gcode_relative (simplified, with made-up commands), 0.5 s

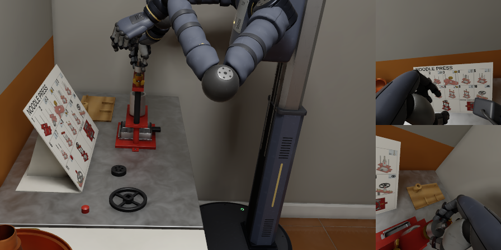R 460 -10 285, 0 0 -100, 57 -82 0, 25, tips 11 25 124, 22 66 125, 5 65 125, -10 43 56, -22 41 51. L 508 181 404, 16 -39 -91, -93 -38 0, 18, tips 15 -24 124, 15 -70 125, 6 -43 74, -10 -40 66, -22 -39 59. Base. Camera 456 1421 738, -12 -90 -42, -99 9 9

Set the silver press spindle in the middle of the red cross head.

T1 G91 G1 X0.0 Y-0.1 Z-0.9 A0.0 B0.0 C0.0 S33.4
T1 M100 (thumb) -7.5 -46.1 18.7
T1 M100 (index) 1.6 28.9 9.9
T1 M100 (middle) -0.6 24.4 9.3
T2 G91 G1 X0.0 Y0.0 Z0.0 A0.0 B0.0 C0.0 S18.1
